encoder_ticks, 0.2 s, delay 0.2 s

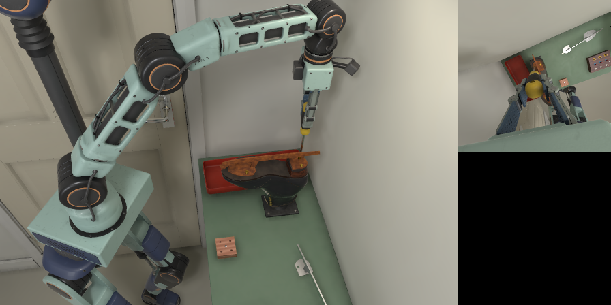R joints -38 34 1 56 -1 88 19, 486 366 1196, 3 1 -100, 34 -94 0, 32. Torso joints 387. Base. Camera 542 -382 1891, -22 61 -76, 94 34 0
1611,2432,2061,2691,2033,3054,2267,32,387,0,0,2048

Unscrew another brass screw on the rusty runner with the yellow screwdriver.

1540,2441,1929,2679,2107,3066,2804,0,388,0,0,2048
